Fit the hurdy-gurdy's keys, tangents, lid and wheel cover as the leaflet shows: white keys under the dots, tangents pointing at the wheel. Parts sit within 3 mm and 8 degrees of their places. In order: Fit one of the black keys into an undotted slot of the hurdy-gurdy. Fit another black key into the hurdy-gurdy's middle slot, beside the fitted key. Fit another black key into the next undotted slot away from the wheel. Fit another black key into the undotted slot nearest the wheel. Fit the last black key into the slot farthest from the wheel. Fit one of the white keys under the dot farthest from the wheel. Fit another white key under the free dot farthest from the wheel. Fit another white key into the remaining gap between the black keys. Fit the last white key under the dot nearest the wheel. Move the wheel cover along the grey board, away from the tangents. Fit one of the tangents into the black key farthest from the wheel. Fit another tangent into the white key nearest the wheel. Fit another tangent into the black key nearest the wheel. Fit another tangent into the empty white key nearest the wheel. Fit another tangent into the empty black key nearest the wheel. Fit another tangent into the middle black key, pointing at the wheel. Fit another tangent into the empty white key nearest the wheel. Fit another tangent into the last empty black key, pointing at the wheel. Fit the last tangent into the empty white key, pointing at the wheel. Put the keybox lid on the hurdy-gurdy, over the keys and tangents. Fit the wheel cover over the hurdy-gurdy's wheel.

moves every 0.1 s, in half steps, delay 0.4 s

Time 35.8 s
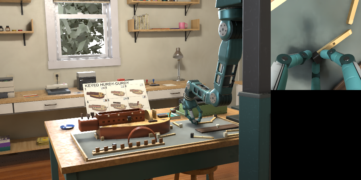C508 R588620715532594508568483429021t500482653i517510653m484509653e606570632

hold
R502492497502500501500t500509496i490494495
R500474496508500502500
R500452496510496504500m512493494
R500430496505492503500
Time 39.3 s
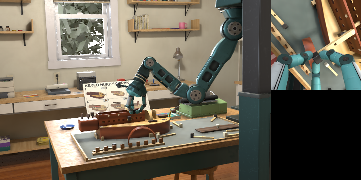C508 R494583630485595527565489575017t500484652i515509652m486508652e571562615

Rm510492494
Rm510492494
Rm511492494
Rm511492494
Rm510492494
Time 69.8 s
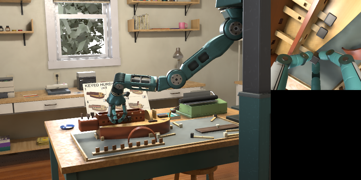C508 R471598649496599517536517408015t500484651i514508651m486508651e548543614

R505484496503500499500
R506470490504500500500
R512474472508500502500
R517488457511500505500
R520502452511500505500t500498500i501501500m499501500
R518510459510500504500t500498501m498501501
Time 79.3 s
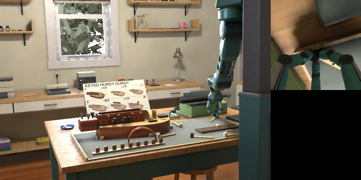C508 R627619751500600500454500411016t500484652i514508652m485508652e617553665

R501496491
R498482487
R489468479500498500500
R472466457500494500500m512493494
R454476430500490500500i488493494
R437486407500488500500
R429494398500486500500
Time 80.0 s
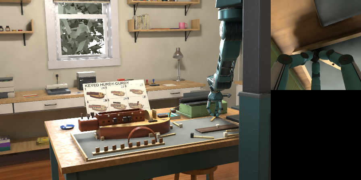C508 R627618750500600500454500411016t500485652i514508652m485508651e617554664

R437504405497488501500
R449512422497490501500
R469524451
R485532474t500508496m511494494
R495530490
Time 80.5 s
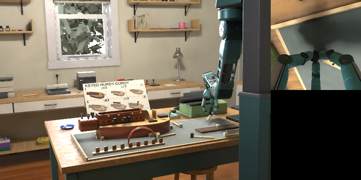C508 R615611735500600501461501408016t500485652i514508652m485508651e612565646

R499524494t500506497i491495495m508495496
R500514496t500502499i497498499m503498499
R502504497t500499500i501500500m499500500
Rt500499500i501501500
Rt500498500i501501500m499501500
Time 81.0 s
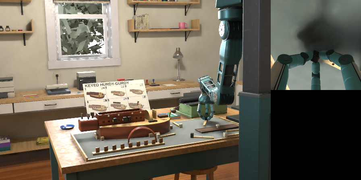C508 R605617721500600500466500406016t500484652i514508652m485508651e610570635

Rt500498500i502501500m498501500
Rt500497500i503501500m497502500
Rt500497500m498501500
Ri502501500
Rt500498500m499501500
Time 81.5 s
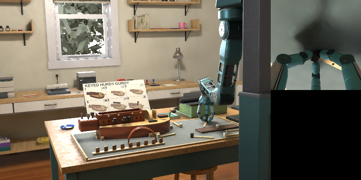C508 R605619720500600500466500406020t500482652i516509652m484509652e611570635

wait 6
R502502497
hold
hold
hold
R502492497497510501500
R502484497494522501500
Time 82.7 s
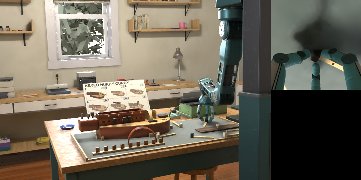C508 R605619720500600500466500406028t500478652i519511652m481511652e611570635

R501480498493538500500
R501480498490552501500
R502478501486562501500
R503478502484566499500
R503478502483568497500
R503478502482566496500
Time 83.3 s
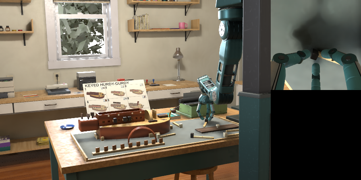C508 R605616720499600497452497412028t500478652i519511652m481511652e610569638

R503478502484558495500
R503482502487546494500
R503494499490530496500
R504506498495518497500
R503508495497508498500
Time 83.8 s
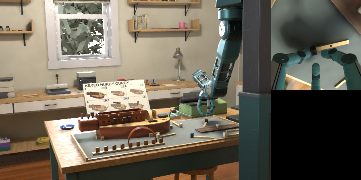C508 R606610721494599485411488457028t500478652i519511652m481511652e606561654

hold
hold
hold
hold
R501500498
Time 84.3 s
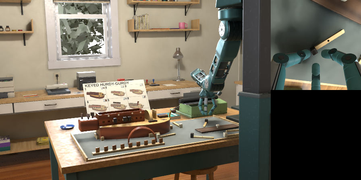C508 R606609722493597479402489483028t500478652i519511652m481511652e606555662

hold
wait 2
R501516494500502500500
R500534493
R499540494
R500536496502500501500
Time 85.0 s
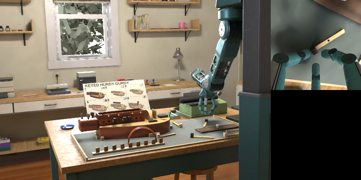C508 R606609722493597479402489483028t500478652i519511652m481511652e606555662

R500528496
R501520494
R501508494
hold
hold
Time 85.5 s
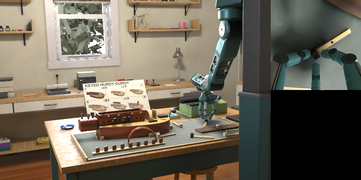C508 R606617722492597479402489484028t500478652i519511652m481511652e605555662

Rt500502500i498499500m501499500
Rt500504500i496498500m503498500
Ri496498500
Rt500504500i497498500m503498500
Rt500503499i495497498m505497498
Rt500513494i483490490m516491491
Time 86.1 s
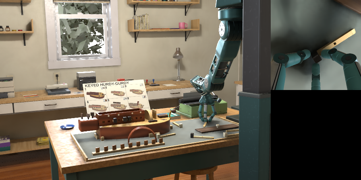C508 R605620722492597479402489484027t500478652i519511652m481511652e605555662

Rt500520489i474485482m525486483
Ri477487484m523486485
Rt500516491i481489487m523487485
Rt500515492i482490489m522487487
Rm521487487
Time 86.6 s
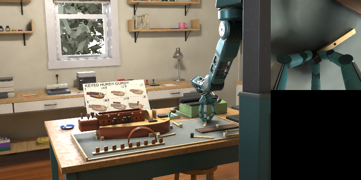C508 R606620722492597479402489484017t500483652i514508651m485509651e605555662

R503496495502500501500i483490489
R503480495512500500500
R501464494523500500500t500514493i483491490
R496448488534500502500i484491490
R492438483542500505500m521487487
